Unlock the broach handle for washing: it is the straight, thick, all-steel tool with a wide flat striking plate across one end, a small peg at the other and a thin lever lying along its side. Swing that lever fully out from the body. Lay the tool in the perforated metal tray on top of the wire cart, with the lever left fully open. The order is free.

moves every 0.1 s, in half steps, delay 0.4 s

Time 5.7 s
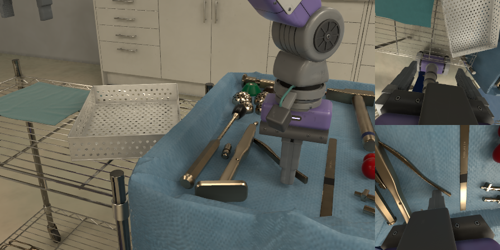C526 R539587375500600500594500466000e486482351 L416536453500600500593500463094e356452414

R473470492
R481482495
R493494499
hold
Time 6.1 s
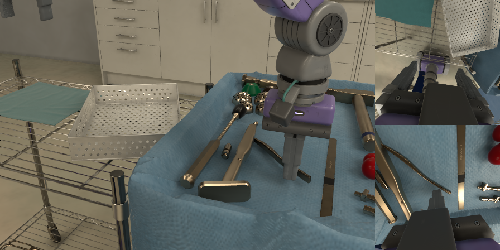C526 R540585376500600500594500466000e485481350 L416536453500600500593500463094e356452414

hold
R486498512500500500534
R472498526
R464496534500498500500
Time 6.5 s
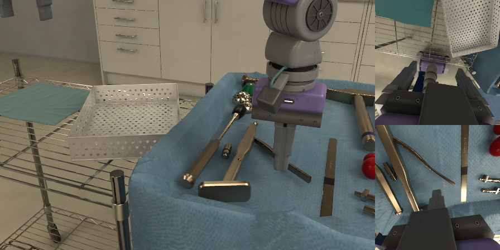C526 R536580374500600500594500466000e483475349 L415536453500600500593500463094e356452414

R460496535
R460498534
R462502533
R470512527
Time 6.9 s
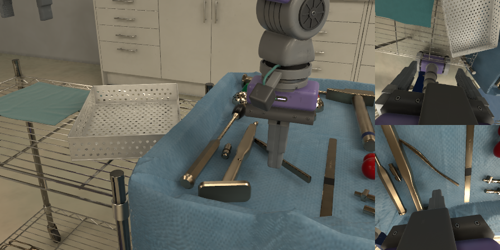C526 R533580377500600500594500466000e481474350 L416536453500600500593500463094e356452414

R478522520
R489528509
R495528504
R498526501
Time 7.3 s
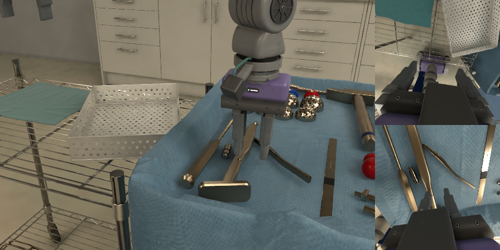C526 R525579384500600500594500467034e478470354 L416536453500600500593500463094e356452414

R500522500
R500514500
R500506500
hold
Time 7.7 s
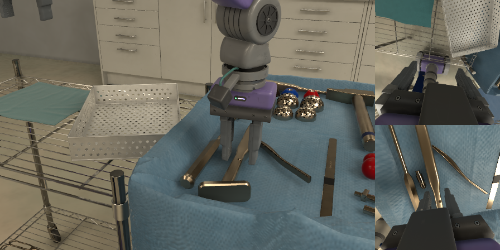C526 R521585387500600500594500467034e479473356 L416536453500600500593500463094e356452414

hold
R500500500500500500466
hold
hold
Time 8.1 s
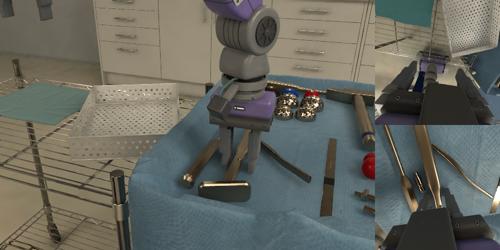C526 R521588387500600500594500467034e480474357 L416536453500600500593500463094e356452414

hold
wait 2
R500492500
R500478500
R503460501
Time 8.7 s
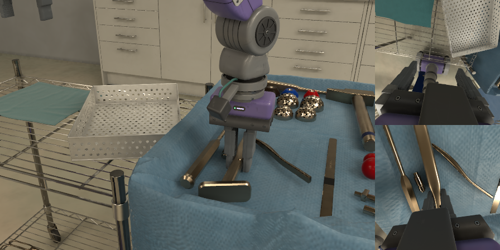C526 R521588387500600500594500467018e480475357 L416536453500600500593500463094e356452414

R501446502
R498444501
R498456501
R500472500
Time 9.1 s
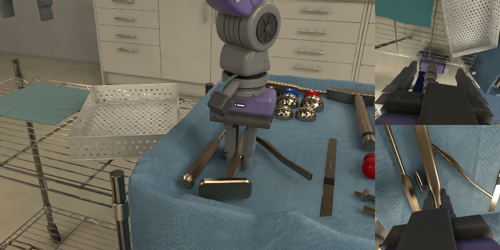C526 R522586387500600500594500467018e480474357 L416536453500600500593500463094e356452414

hold
hold
hold
R489488515
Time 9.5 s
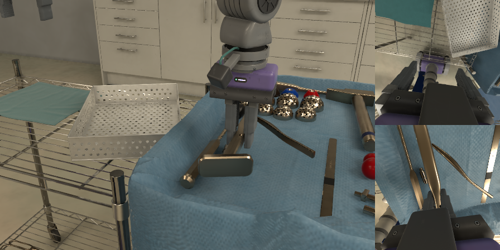C526 R521576387500600500594500467018e476468355 L416536453500600500593500463094e356452414

R474480532
R457474554
R445476567
R437482579500498500500
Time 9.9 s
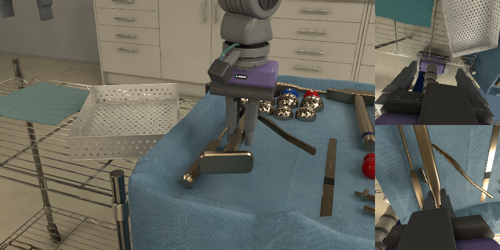C526 R521575387500600500594500467018e476467354 L416536453500600500593500463094e356452414

R432488583
R431494586
R431496586
R431498586
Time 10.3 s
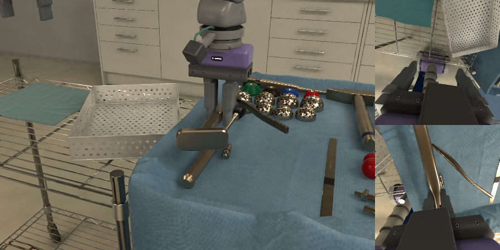C526 R512571400500600500594500467018e472464359 L416536453500600500593500463094e356452414

R431496586
R431496586
R431496586
R431498586
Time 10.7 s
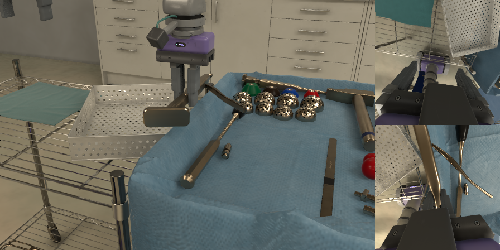C526 R497571418500600500595500467018e467464368 L416536453500600500593500463094e356452414

R431502586e472526552
R434512583e472534554
R440522576e471540555
R445532567e473544552
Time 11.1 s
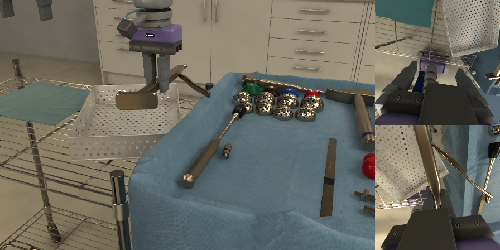C526 R484571434500600500595500467018e460466380 L416536453500600500593500463094e356452414

R451540561
R461544548
R471544535
R482534525
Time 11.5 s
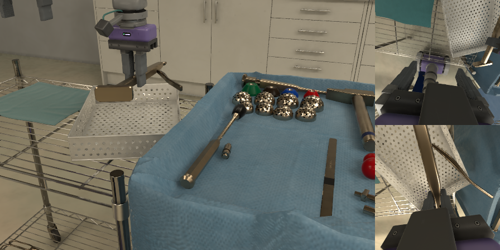C526 R470574452500600500595500467018e454474392 L416536453500600500593500463094e356453414

R487524516
R494510507
hold
R502496499
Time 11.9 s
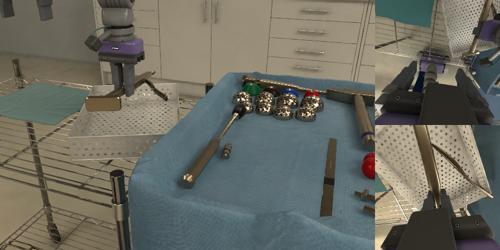C526 R461585464500600500595500468018e449484401 L416536453500600500593500463094e356452414

hold
R500500500
R499518498499500498500
R501540497
R501556497
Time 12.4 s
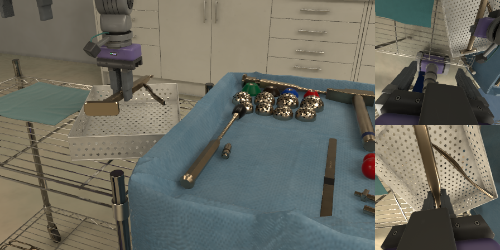C526 R460588465500600500595500468018e448488403 L416536453500600500593500463094e356452414

R501560497
R499554498
R498544501
R500532500
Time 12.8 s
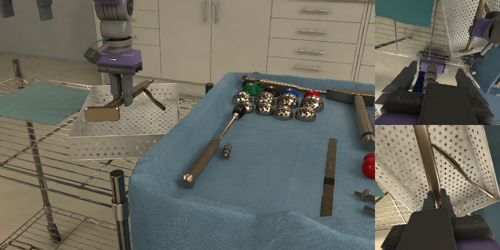C526 R460592465500600499595500468018e448491405 L416536453500600500593500463094e356452414

R500524500
R500518500
R500514500
R500508500
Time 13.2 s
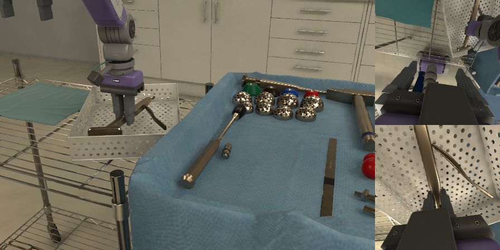C526 R460605465500600499595500468018e448500407 L416536453500600500593500463094e356452414

R499504498
hold
hold
R499506498500500500531
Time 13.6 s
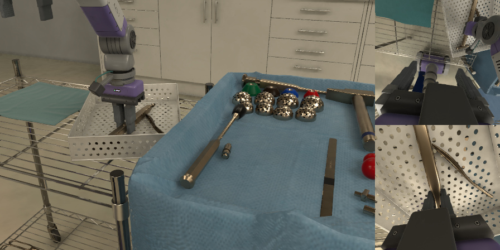C526 R460610465500600500595500467018e448504408 L416536453500600500593500463094e356452414

hold
hold
R499506498
hold
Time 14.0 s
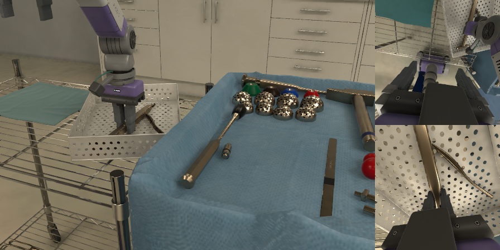C526 R460610465500600500595500467018e448504408 L416536453500600500593500463094e356452414

hold
R500490500
R503468501499500498500
R503444501
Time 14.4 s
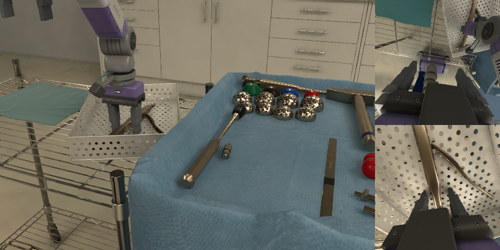C526 R460610465500600500595500467048e448504408 L416536453500600500593500463094e356452414

R500428500
R498414501
R498402501
R500402500
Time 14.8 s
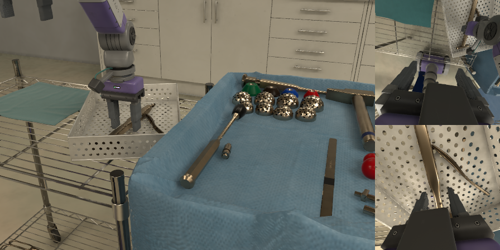C526 R460606465501600500595499468049e448502408 L416536453500600500593500463094e356452414

R500410500
R498428501
R498450501
R500470500
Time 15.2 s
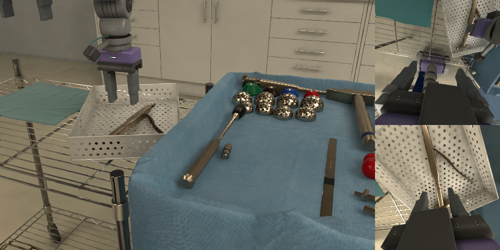C526 R460589465501600500595499467049e448489404 L416536453500600500593500463094e356452414

hold
hold
hold
hold
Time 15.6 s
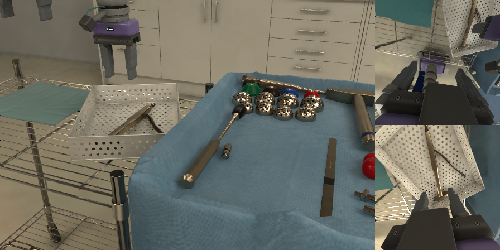C526 R460574465501600500595499467049e447479400 L416536453500600500593500463094e356452414

hold
hold
hold
hold
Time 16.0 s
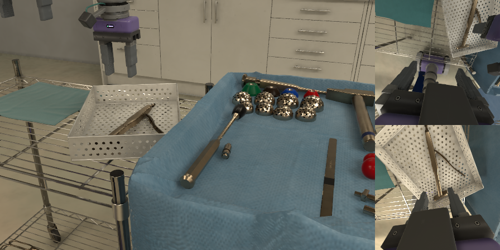C526 R460572465501600500595499467049e447479400 L416536453500600500593500463094e356452414

hold
hold
hold
hold
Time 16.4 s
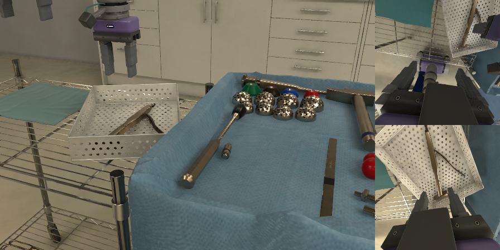C526 R460572465501600500595499467049e447479400 L416536453500600500593500463094e356452414

done
